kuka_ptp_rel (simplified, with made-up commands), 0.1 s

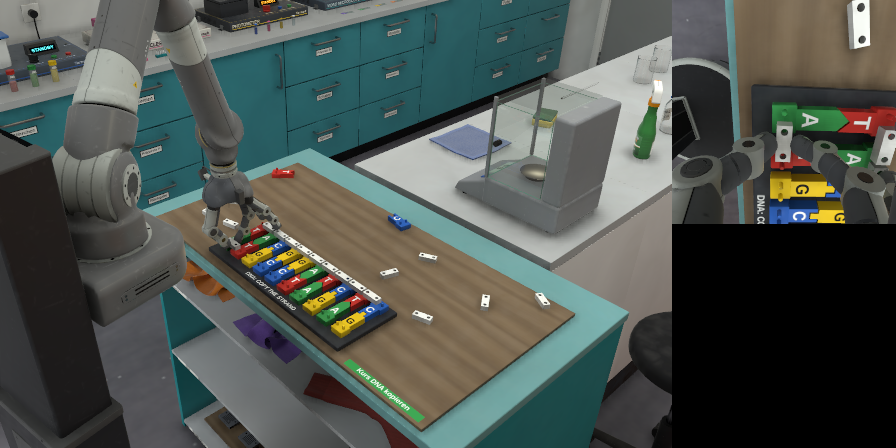R joints -31 39 -12 125 20 19 4, 460 146 62, 2 0 -100, 98 -18 2, 12, tips 0 -19 176, 30 110 168, 0 17 178, -30 110 168. Torso joints 880. Base. Camera -447 -903 945, 66 53 -53, 63 -78 0

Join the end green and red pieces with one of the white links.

GRIP(17.3)
